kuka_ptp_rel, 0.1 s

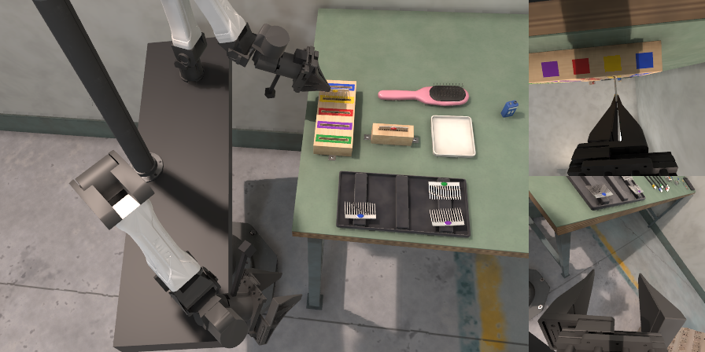R joints -48 -24 174 -1 45 100, 290 -333 60, 77 20 -61, 51 -76 40, 75. L joints 26 -1 156 -43 106 6, 420 172 80, 92 -15 -35, 16 99 0, 1. Camera 319 -657 1085, -6 50 -86, 100 -3 -9

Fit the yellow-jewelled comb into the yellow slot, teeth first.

L: GRIP(0.0)
